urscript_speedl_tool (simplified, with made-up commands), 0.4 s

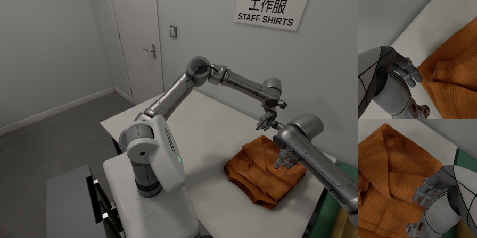R 411 610 447, -31 93 -20, 78 36 51, 40, tips 14 22 134, 25 79 136, 7 79 135, -11 79 131. L 426 619 683, -36 91 -22, -77 -42 -47, 44, tips 14 -21 134, 24 -81 135, 6 -81 135, -11 -81 131. Base. Camera 792, -1 63 78, 100 2 0

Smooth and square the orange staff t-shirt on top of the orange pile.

right: speedl(in_tool([-0.010, 0.032, -0.013, 0.01, -0.01, 0.01]), a=5)
right: rq_move(145)
right: set_thumb([-0.001, -0.003, 0.000])
right: set_index([0.000, 0.005, 0.000])
right: set_middle([0.000, 0.007, 0.003])
right: set_ring([0.000, 0.008, 0.000])
left: speedl(in_tool([0.004, -0.007, -0.001, 0.00, 0.01, -0.02]), a=5)
left: rq_move(144)
left: set_thumb([0.001, 0.003, 0.000])
left: set_index([0.000, 0.000, 0.000])
left: set_middle([0.000, -0.003, 0.000])
left: set_ring([0.000, 0.000, 0.000])
set_base([0.000, 0.000, 0.000])
